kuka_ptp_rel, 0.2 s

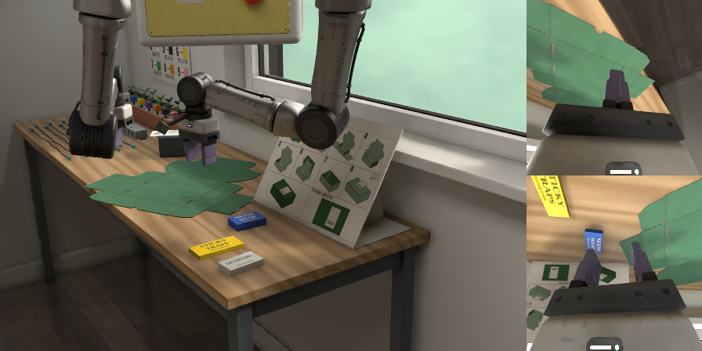R joints 15 -2 -69 99 14 -106 111, 254 114 965, 0 0 -100, 62 78 0, 50. L joints 2 12 12 104 12 -108 -20, 395 373 967, 0 0 -100, 19 98 0, 0. Torso joints 577. Base. Camera -1272 -178 1421, 95 8 -31, 8 -100 -3

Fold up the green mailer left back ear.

R: PTP_REL {A1 -0.20, A2 -0.02, A3 -0.13, A4 0.08, A5 -0.08, A6 -0.01, A7 0.13}
L: PTP_REL {A1 -0.31, A2 0.02, A3 0.09, A4 0.22, A5 0.04, A6 -0.02, A7 -0.04}
SET_base({forward 43.8, left 32.9, turn_left -3.54})
